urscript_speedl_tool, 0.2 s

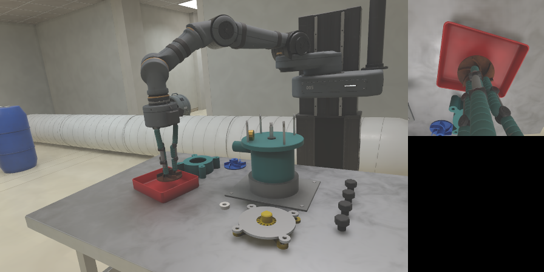R -136 279 786, 1 100 0, -98 1 -20, 22. Camera 1104, -2 23 97, 100 9 0

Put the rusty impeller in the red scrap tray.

speedl(in_tool([0.000, 0.002, 0.099, 0.00, 0.00, 0.00]), a=5)
rq_move(228)
